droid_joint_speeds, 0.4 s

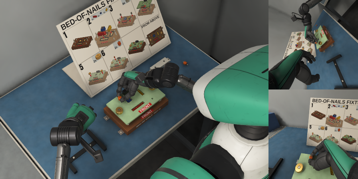R joints 12 13 -24 121 8 -72 57, 487 -38 75, 18 53 -83, 97 -26 4, 3, tips 16 32 124, 16 56 126, 6 45 63, -10 43 56, -22 42 51. L joints 50 70 -50 123 82 -49 -42, 462 164 140, 44 1 -90, -17 98 -7, 46, tips 15 -17 124, 24 -78 126, 6 -78 126, -10 -40 66, -22 -39 60. Torso joints 313. Camera -102 498 1156, 42 -43 -80, -73 -68 -1

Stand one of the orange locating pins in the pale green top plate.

[0.00, 0.00, 0.00, 0.00, 0.00, 0.00, 0.00, 0.92, 0.000, -0.022, 0.003, -0.003, 0.022, 0.003, 0.000, 0.000, 0.000, 0.000, 0.000, 0.000, 0.000, 0.000, 0.000, 0.00, 0.00, 0.00, 0.00, 0.00, 0.00, 0.00, 0.52, 0.000, 0.000, 0.000, 0.000, 0.000, 0.000, 0.000, 0.000, 0.000, 0.000, 0.000, 0.000, 0.000, 0.000, 0.000, 0.000]
